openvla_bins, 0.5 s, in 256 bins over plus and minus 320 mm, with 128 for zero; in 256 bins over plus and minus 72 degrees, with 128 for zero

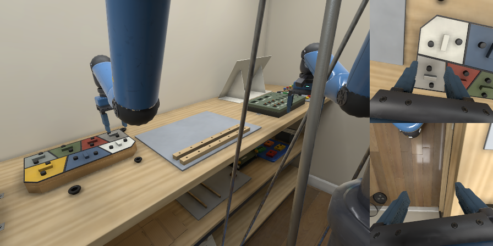R 488 -49 770, 6 93 37, -78 -19 60, 94. L -267 11 726, 6 92 39, -77 29 -56, 55. Base. Camera 364, -6 -92 -38

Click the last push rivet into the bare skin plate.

128 128 128 128 128 128 255 146 124 94 141 124 136 189 128 128 128
